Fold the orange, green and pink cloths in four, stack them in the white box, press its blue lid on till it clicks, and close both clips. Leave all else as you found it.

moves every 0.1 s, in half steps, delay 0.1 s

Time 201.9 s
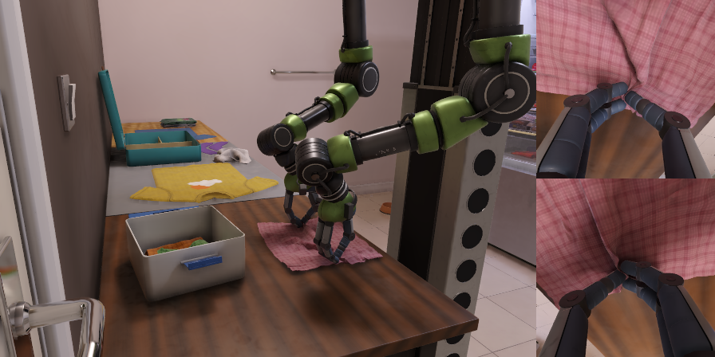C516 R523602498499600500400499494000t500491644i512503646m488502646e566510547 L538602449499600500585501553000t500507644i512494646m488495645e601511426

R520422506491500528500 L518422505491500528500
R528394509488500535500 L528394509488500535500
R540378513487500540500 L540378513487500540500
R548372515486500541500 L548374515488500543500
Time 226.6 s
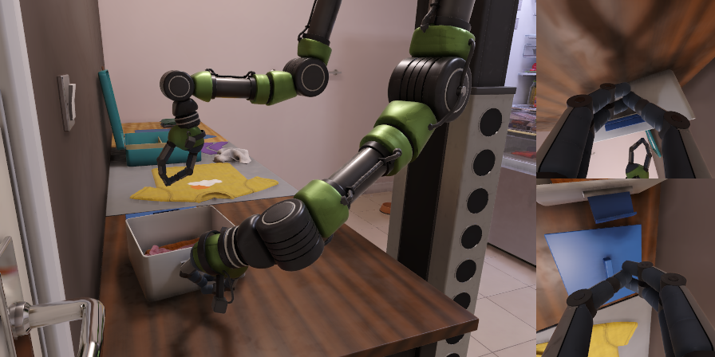C516 R438573489462591484416459465000t500498643i512505645m488505645e525508524 L474592402468574559405473483000t500505643i512497645m488497646e567510416

R471570546511502473500t500479502i500516501m500517501
R468582551512502472500
R471586550512504472500
R479584539510502478500
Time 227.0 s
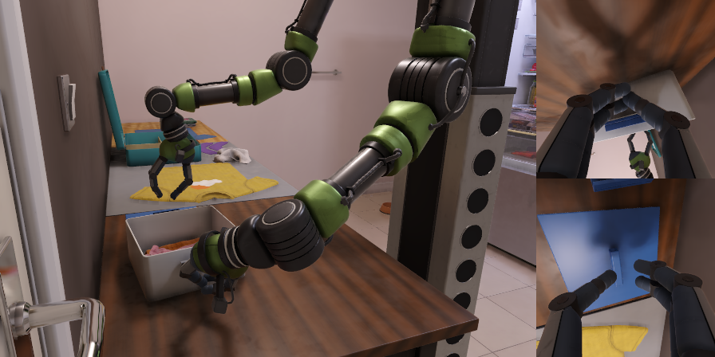C516 R433585497477597490410474464025t500478645i512520646m488521646e510502521 L474592402468574559405473483000t500505643i512497645m488497646e567510416

R490578525506502487500m500501500
R499566512
R504554505
R505534503
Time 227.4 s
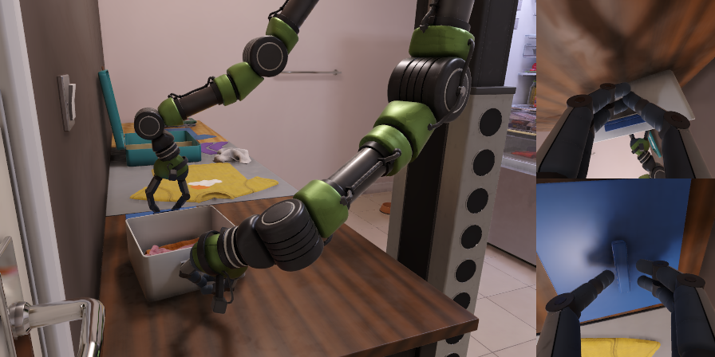C516 R432597499482598493409481464027t500477645i512521646m488522646e497494518 L474592402468574559405473483000t500505643i512497645m488497646e567510416

hold
R504506501
hold
hold
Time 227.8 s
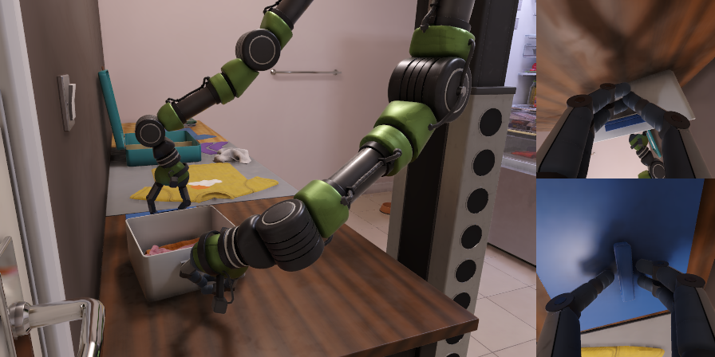C516 R432600500482598493409480464027t500477645i512521646m488522646e494492517 L474592402468574559405473483000t500505643i512497645m488497646e567510416

hold
Rt500504500i500496500m500495500
hold
Ri500496500
Rt500504500i500496500m500495500 Lm500501500
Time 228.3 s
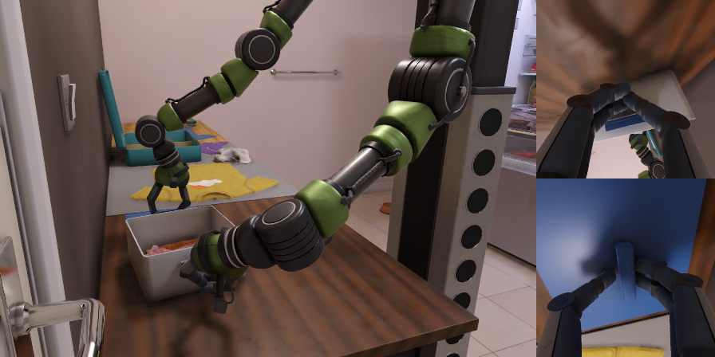C516 R432600499482598493409481464020t500481645i512518646m488518646e494491517 L474592402468574559405473483000t500505643i512497645m488497646e567510416

Rt500504500i500496500m500495500
Ri500496500m500495500
Rt500499500i500496500m500501500
Rt500506498i500496499m500495498
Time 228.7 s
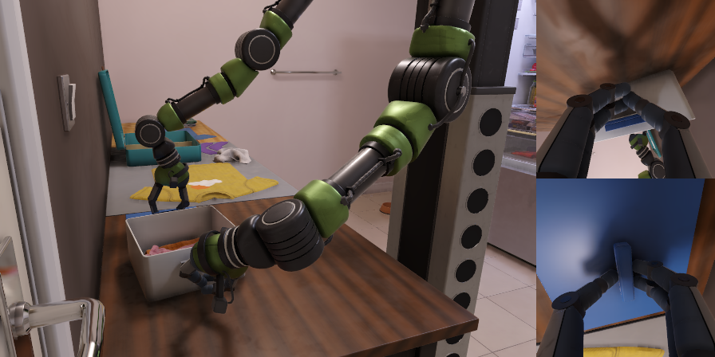C516 R432600499482598493409480464015t500482645i512515647m488515647e494492517 L474592402468574559405473483000t500506643i512497645m488498646e567510416

Rt500517492i500488495m500487494
Rt500527486i500481491m500479491
Rt500527486i500479490m500478490
Lm500499500
Rt500525487
hold
